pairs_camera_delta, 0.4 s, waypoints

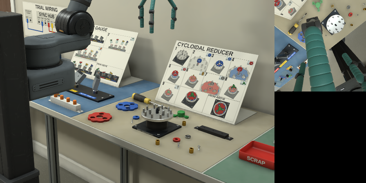R 72 -244 1627, -1 95 32, 72 23 -65, 128. Base. Camera 655, 1 -95 -32

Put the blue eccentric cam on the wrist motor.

position x=-1 y=-1 z=+2 rotation rx=-0.1 ry=+0.0 rz=-0.1 | base forward=+1 left=-37 turn_left=-0.1
